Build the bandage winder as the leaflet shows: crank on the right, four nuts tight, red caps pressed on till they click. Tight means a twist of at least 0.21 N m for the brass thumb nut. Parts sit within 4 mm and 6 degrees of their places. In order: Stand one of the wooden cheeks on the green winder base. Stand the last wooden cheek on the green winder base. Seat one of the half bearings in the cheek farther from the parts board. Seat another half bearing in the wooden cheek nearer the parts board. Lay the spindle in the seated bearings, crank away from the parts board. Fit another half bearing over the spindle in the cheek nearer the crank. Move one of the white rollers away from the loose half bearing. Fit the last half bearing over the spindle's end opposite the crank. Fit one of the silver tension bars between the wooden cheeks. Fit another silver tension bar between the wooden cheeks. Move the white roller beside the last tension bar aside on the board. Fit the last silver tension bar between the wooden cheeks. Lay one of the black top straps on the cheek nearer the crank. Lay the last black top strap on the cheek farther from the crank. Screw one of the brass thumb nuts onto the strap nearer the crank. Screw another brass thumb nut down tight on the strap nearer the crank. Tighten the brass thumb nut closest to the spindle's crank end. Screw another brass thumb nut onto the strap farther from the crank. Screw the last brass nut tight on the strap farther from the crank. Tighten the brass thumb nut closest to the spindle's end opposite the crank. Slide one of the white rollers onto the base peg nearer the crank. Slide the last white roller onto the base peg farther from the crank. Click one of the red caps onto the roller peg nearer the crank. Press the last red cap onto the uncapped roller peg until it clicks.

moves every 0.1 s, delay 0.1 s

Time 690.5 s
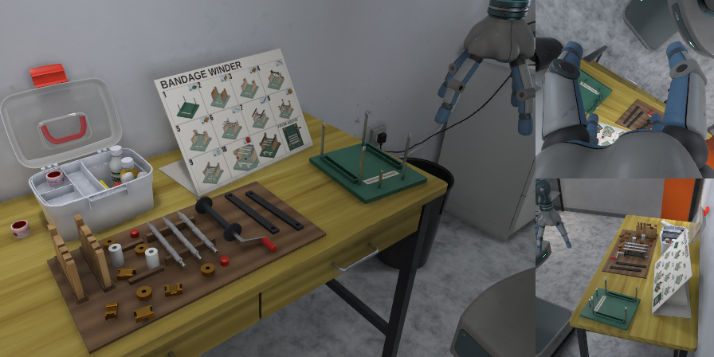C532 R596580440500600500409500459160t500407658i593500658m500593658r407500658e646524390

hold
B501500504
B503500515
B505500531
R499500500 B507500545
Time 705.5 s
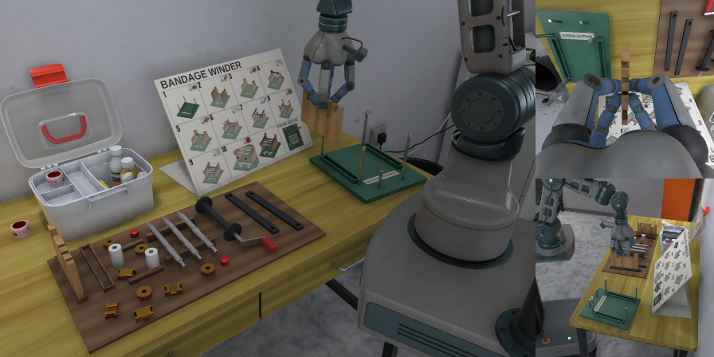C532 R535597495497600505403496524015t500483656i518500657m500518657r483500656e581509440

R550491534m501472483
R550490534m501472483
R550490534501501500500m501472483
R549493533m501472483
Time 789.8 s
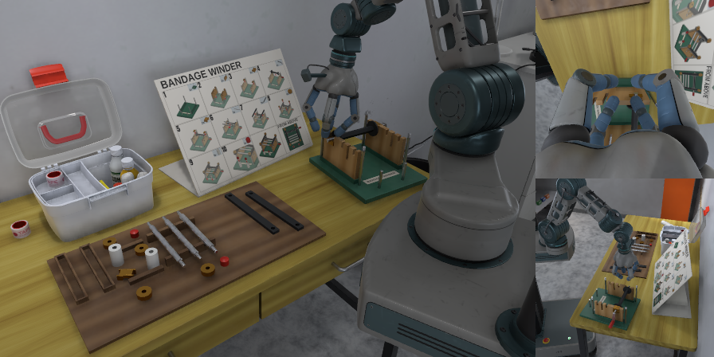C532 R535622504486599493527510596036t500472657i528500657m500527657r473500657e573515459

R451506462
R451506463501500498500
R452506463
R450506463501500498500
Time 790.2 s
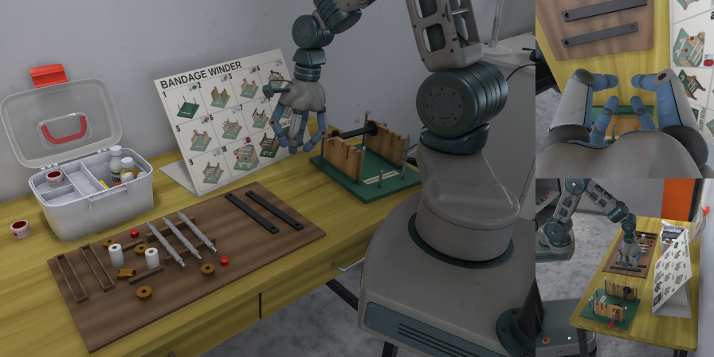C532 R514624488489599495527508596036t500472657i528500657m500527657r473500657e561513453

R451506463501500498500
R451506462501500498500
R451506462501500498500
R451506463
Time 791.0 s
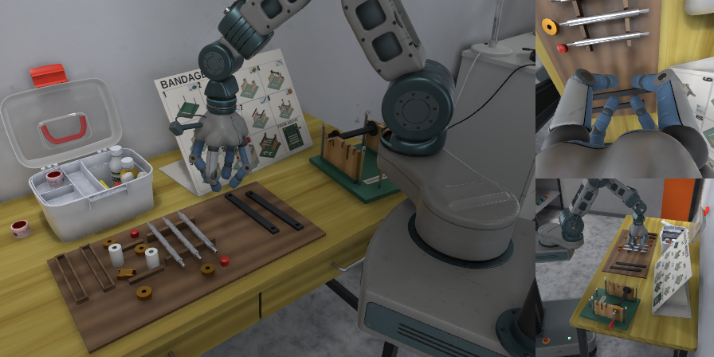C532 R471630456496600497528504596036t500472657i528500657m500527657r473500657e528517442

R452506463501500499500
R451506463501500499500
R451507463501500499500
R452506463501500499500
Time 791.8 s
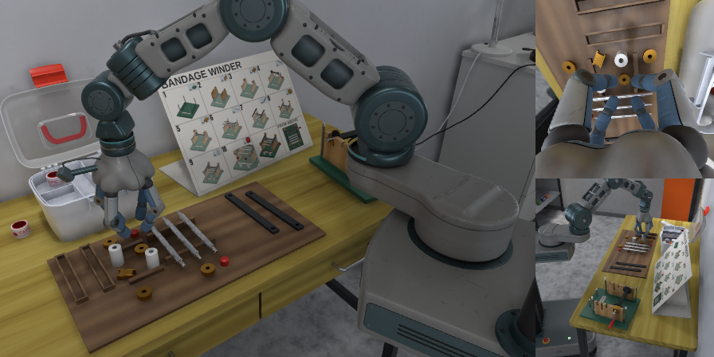C532 R430635425500600499528501596036t500472657i528500657m500527657r473500657e494533423

R482510487
R492512494
R498508499
hold
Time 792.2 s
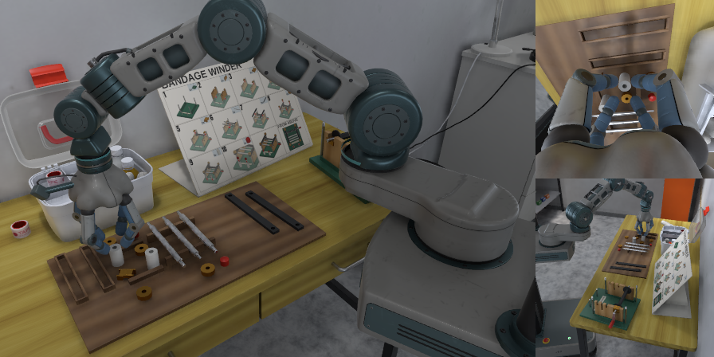C532 R423639420500600500528500596036t500472657i528500657m500527657r473500657e486539418

R500500500
hold
R500501500
R501505500
R501510501e499508503
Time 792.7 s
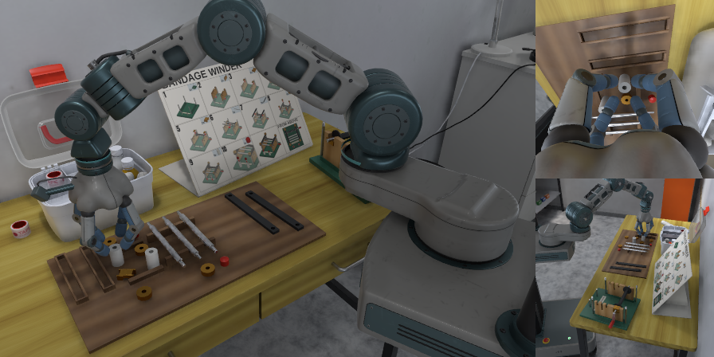C532 R423640420500600500528500596036t500472657i528500657m500527657r473500657e486539418

R501513501
R501513501
R500512499
R499510499
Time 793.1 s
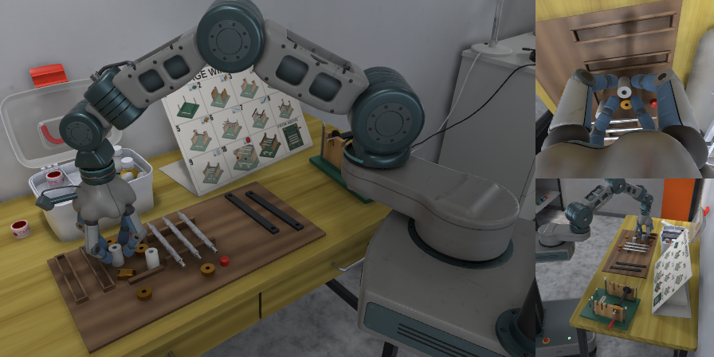C532 R424646420500600500528500596036t500472657i528500657m500527657r473500657e485542419

R500506500
hold
hold
R500500500
Rt500505500i495500500m500496500r504500500
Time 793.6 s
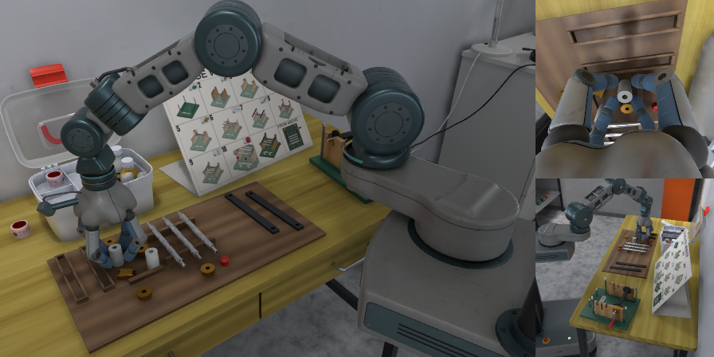C532 R423648420500600500528500596036t500472657i528500657m500527657r473500657e484544419

hold
Rt500505500i495500500m500496500r504500500
Rt500505500i495500500m500496500r504500500
Rt500505500i495500500m500496500r504500500
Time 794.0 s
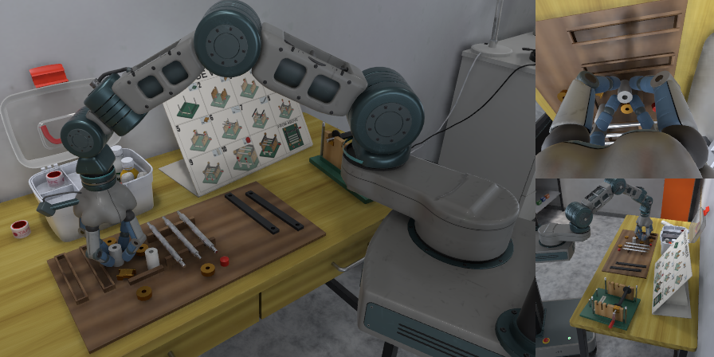C532 R423648420500600500528500596027t500477657i523500657m500524657r476500657e484544419

Rm500496500r504500500
Rt500501499i497500499m500498499r502500499
Rt500504498i493500496m500493497r506500497
Rt500506497i490500495m500491496r509500496
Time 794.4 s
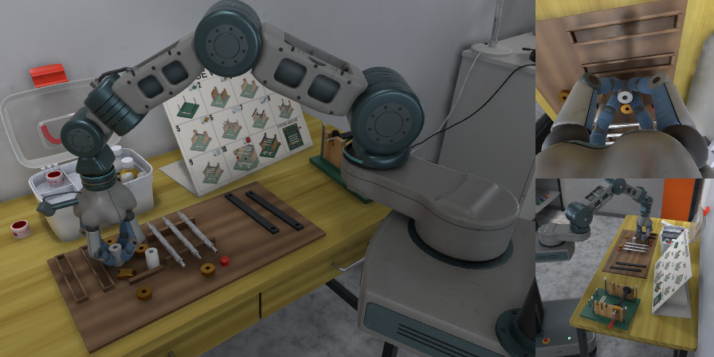C532 R423648420500600500528500596022t500480657i520500658m500521657r479500657e484544419

Rm500491495r509500496
Rm500491496
hold
Rm500491496
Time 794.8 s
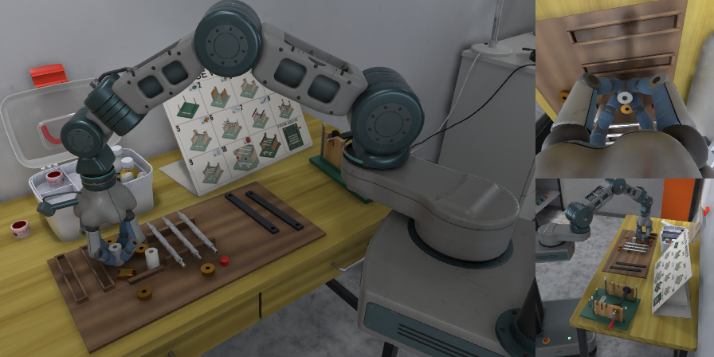C532 R423648420500600500528500596020t500481657i519500657m500520657r480500657e484544419

R500499501
R500494501
R500488500
R501485495
R501485489
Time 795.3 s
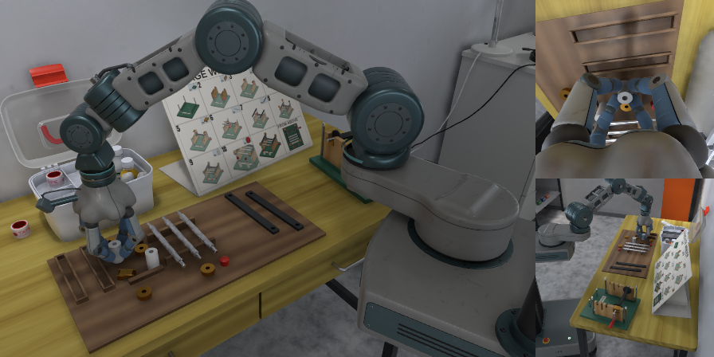C532 R423646420500600500528500596020t500481657i519500657m500520657r480500657e485543419

R501491477
R502497465
R503500454
R503501449
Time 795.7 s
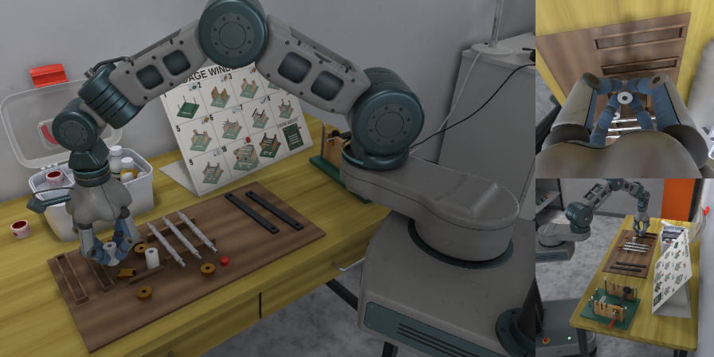C532 R424642413500600500528500596020t500481657i519500657m500520657r480500657e486539414

R503503453t500506497i490500495m500490495r509500495
R502505463
R502509478
R501512490
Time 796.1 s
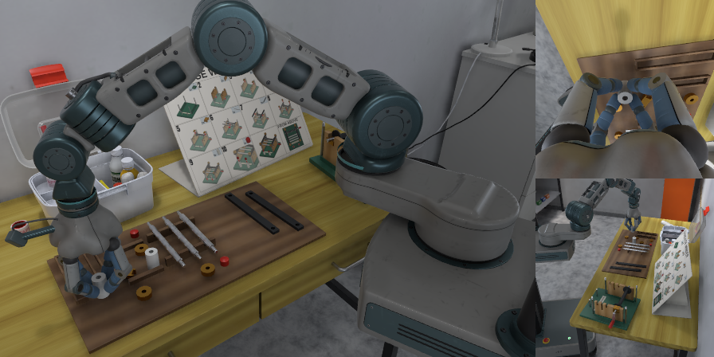C532 R425643392500600500528500596019t500482656i519500657m500520656r480500656e485539403

R500511498
R500507500
R500503500
R500503500
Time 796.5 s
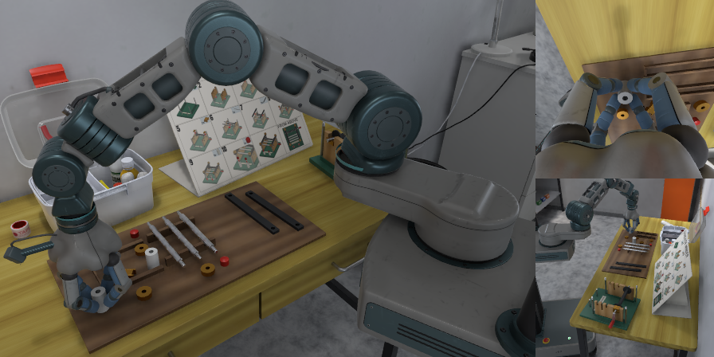C532 R425647389500600500528500596019t500482656i519500657m500520656r480500656e483541401

hold
hold
hold
Rt500504498i493500497m500492497r507500497
Rt500501499i498500499m500497499r502500499
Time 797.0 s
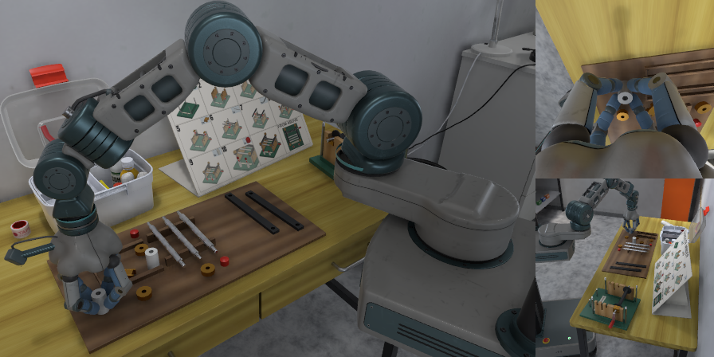C532 R425648389500600500528500596019t500482656i519500657m500520656r480500656e483541401

Rt500499500i501500500m500501500r499500500
Rt500497500i503500500m500503500r497500500
Rt500495500i505500500m500505500r495500500
Rt500493500i507500500m500507500r493500500
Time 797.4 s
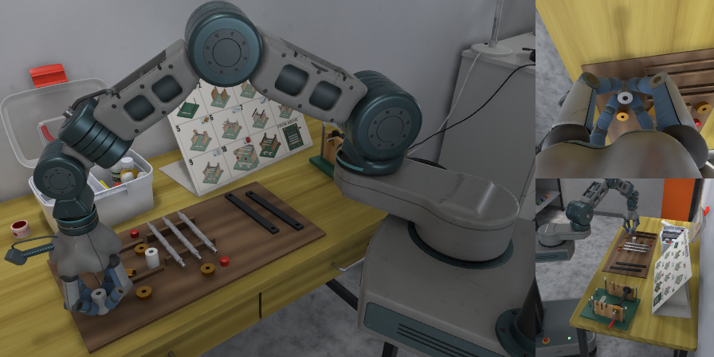C532 R425648389500600500528500596023t500480657i521500657m500522657r479500656e483541401

Rm500504501r496500501
Rt500497501
Rr499500501
hold
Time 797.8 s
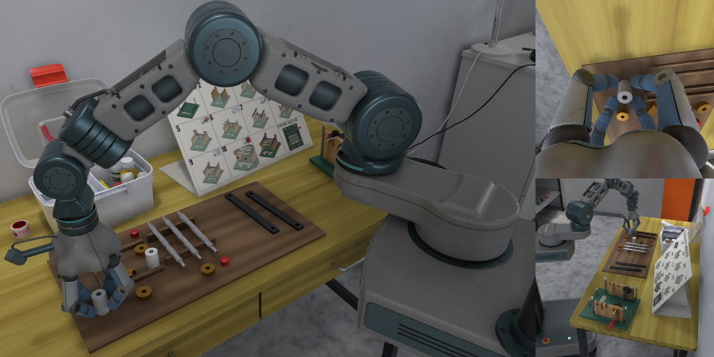C532 R425648389500600500528500596035t500473657i527500657m500527658r473500657e483541401

hold
R501492500m500499500
R501483500t500503499i496500499m500494498r505500499
R501478502500497500500t500502500i498500500m500498500r502500500
R501479505500494500500t500503499i496500499m500496498r504500499
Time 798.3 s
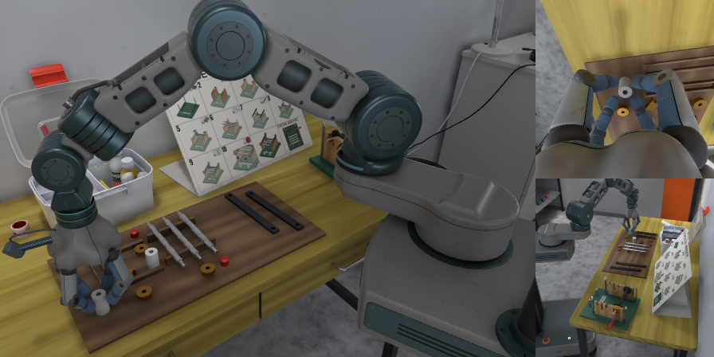C532 R425643389500600500528500596031t500474657i526500657m500525657r475500657e484539401

R503485514500492500500t500499500i502500500m500501500r499500500e508494511
R505492524500490500500i500500501r499500501e508497517
R508497534500487499500t500499501i501500501m500502501
R509499538500485499500
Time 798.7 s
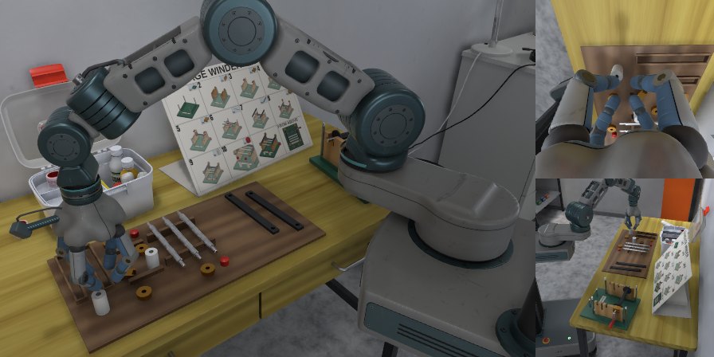C532 R427638397499600500514500599031t500474657i526500657m500524657r475500657e488536406

R508506534500487500500
R506512526500491500500
R504515514500495500500
R502513505
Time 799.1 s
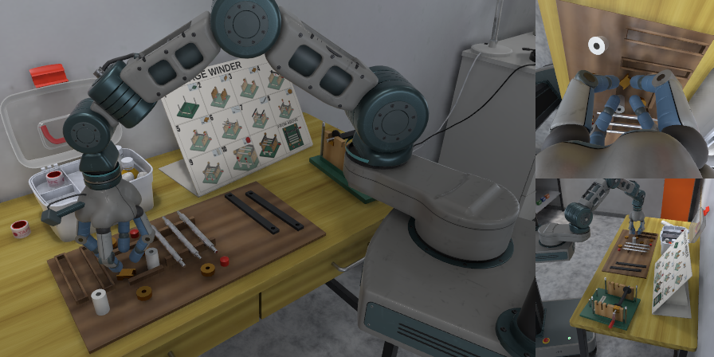C532 R430641410500600500498500600032t500475658i526500657m500525657r474500658e490536414

R501508501
hold
hold
hold
R499493500500499500500
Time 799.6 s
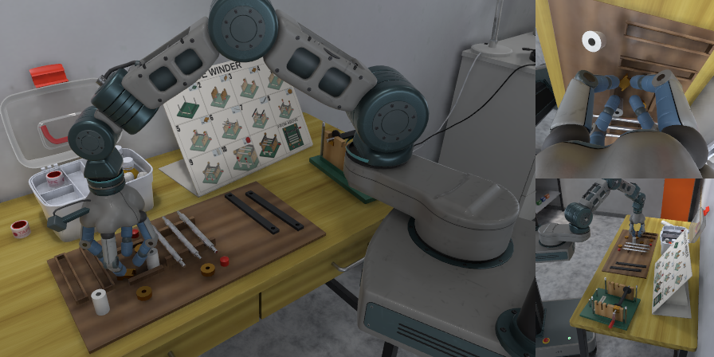C532 R431644410500600500497500600032t500475658i526500657m500525657r474500658e490537415

R499487500500495500500
R500487500500484500500
R501493500500473500500
R500495500500466500500
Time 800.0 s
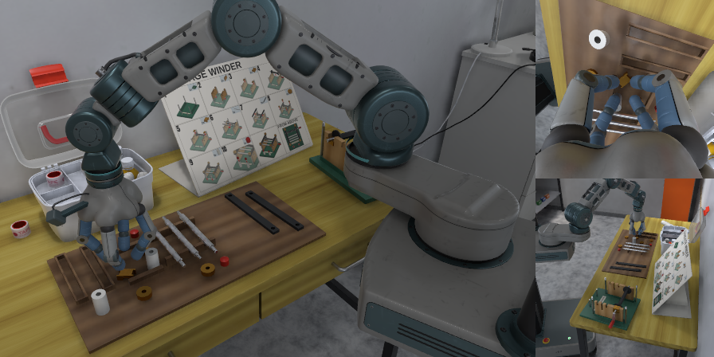C532 R430640410500600500486500599032t500475658i526500657m500525657r474500658e491535415

R500494500500462500500
R500494500500460500500
R500496500500459499500e503503502
R500500500500459499500e502505502
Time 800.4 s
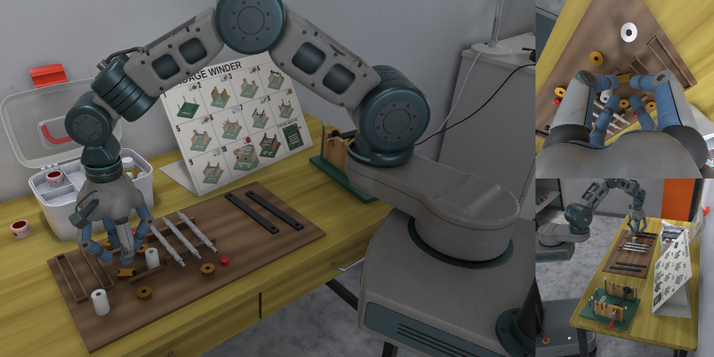C532 R430638410499600500436500577032t500475658i526500657m500525657r474500658e492535415

R500504500500460500500
R500505500500462500500
R500505500500465500500
R500506500500472500500
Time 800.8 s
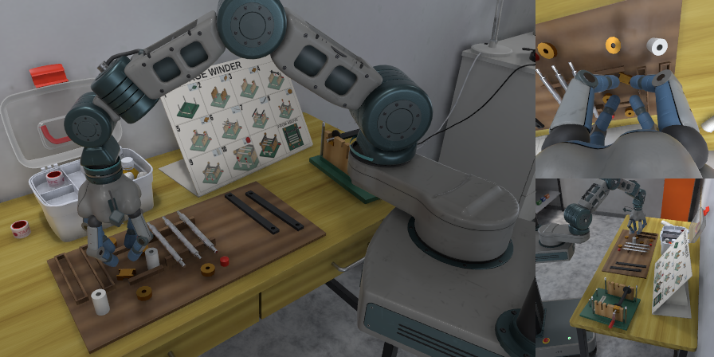C532 R430639410500600500404500528032t500475658i526500657m500525657r474500658e492537416

R500507500500480500500
R500510500500489500500
R500512500
R500508500
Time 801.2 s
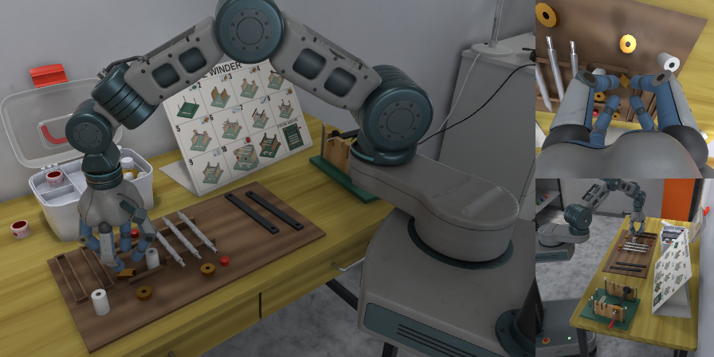C532 R430641410500600500400500498032t500475658i526500657m500525657r474500658e491539416

hold
hold
R501500500500494500500
R501500500500486500500
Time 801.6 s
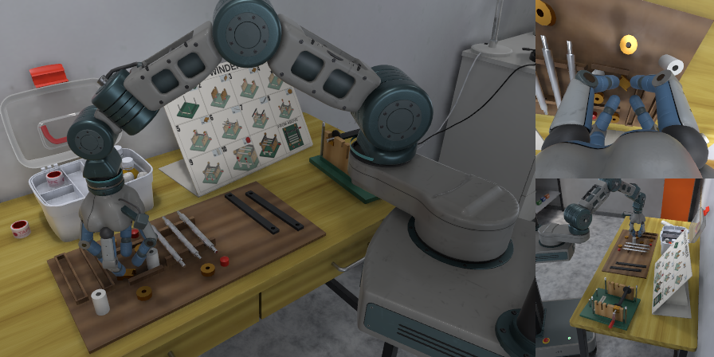C532 R430644410500600500400500496032t500475658i526500657m500525657r474500658e491539416

R500500500500478500500
R500500500500471500500
R500500499500465500500
R500500499500461500500e502504501
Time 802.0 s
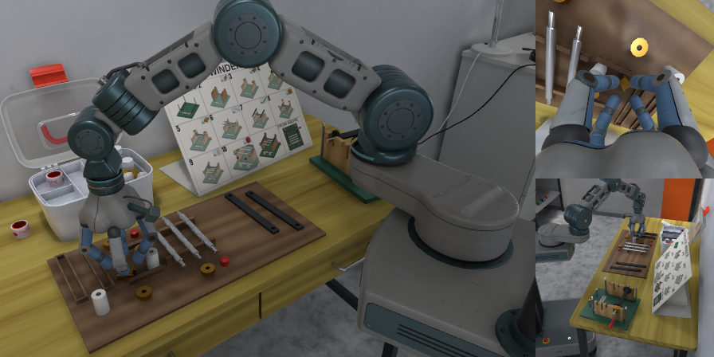C532 R430644410500600500406500466032t500475658i526500657m500525657r474500658e491540416

R500500499500461500500
R501500500500463500500
R500499500500468501500
R500499500500474501500
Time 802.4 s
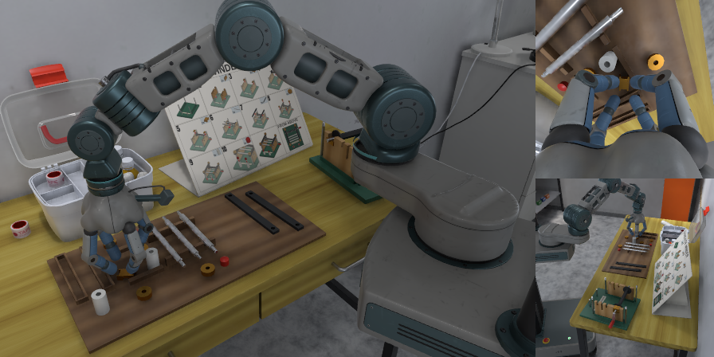C532 R431644410500600500434500425032t500475658i526500657m500525657r474500658e491541416

R500500500500481500500
R500500499501487500500
R500500499501493500500
R500500500500498500500
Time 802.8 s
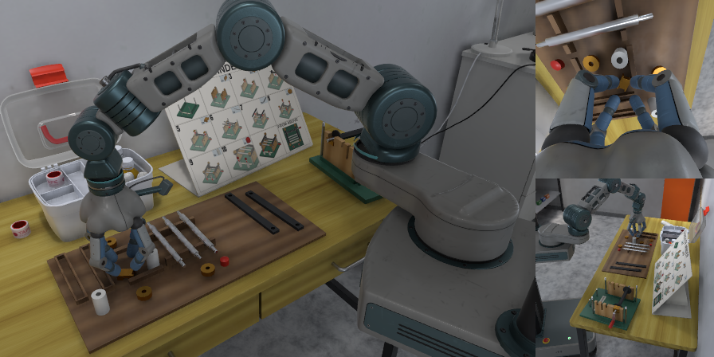C532 R431644410500600500466500406032t500475658i526500657m500525657r474500658e492541416

hold
hold
R500499500500494500500
R500499500500487500500
